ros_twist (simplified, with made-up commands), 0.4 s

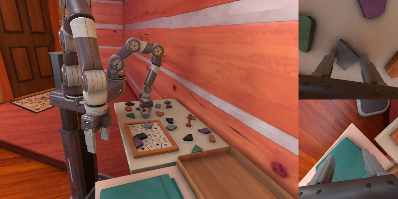R 308 -382 251, -1 0 -100, 1 100 0, 65. L 245 301 20, 0 0 -100, 74 67 0, 59. Base. Camera 608 -771 614, -28 88 -38, 94 32 5

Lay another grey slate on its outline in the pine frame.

right_twist: {linear: {x: 0.000, y: 0.000, z: 0.000}, angular: {x: 0.00, y: 0.00, z: 0.00}}
right_gripper: {position: 0.065}
left_twist: {linear: {x: -0.001, y: 0.001, z: 0.000}, angular: {x: 0.00, y: 0.00, z: 0.00}}
left_gripper: {position: 0.040}
cmd_vel: {linear: {x: 0.000, y: 0.000}, angular: {z: 0.000}}
